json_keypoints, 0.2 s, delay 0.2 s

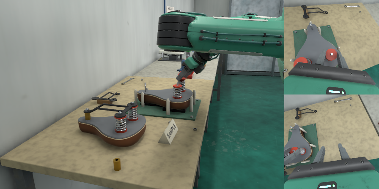R 513 -245 191, 61 1 -79, 2 -100 0, 46. L 535 -56 138, 62 -24 -74, -36 -93 0, 38. Base. Camera 283 1029 414, 37 -88 -31, -93 -38 -3
{"right": {"points": [439.7, -246.3, 285.8, 512.8, -212.2, 191.1, 514.1, -278.0, 191.2]}, "left": {"points": [460.3, -27.5, 226.9, 524.7, -83.4, 137.7, 545.6, -29.5, 137.7]}, "base": [0.0, 0.0, 0.000]}

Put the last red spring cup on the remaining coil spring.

{"right": {"points": [439.9, -246.1, 285.7, 513.0, -212.0, 191.0, 514.2, -277.8, 191.1]}, "left": {"points": [460.7, -27.5, 220.5, 526.9, -78.8, 131.3, 544.2, -34.2, 131.3]}, "base": [0.1, -0.2, 0.000]}
